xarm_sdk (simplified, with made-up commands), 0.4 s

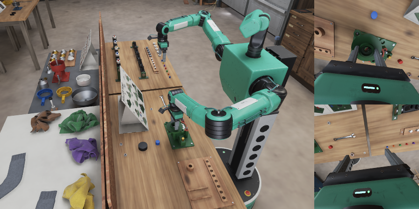R 437 -504 293, 0 0 -100, 0 -100 0, 110. L 496 66 143, -1 0 -100, 11 -99 0, 47. Base. Camera 818 1016 1083, -17 -76 -62, -98 22 1
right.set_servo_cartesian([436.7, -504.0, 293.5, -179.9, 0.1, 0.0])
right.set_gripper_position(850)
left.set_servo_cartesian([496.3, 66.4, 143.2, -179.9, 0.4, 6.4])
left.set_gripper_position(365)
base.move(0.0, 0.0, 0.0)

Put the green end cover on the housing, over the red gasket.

right.set_servo_cartesian([436.3, -504.3, 293.5, -179.9, 0.1, 0.0])
left.set_servo_cartesian([450.6, 17.8, 138.5, -179.8, 0.5, 6.9])
left.set_gripper_position(287)
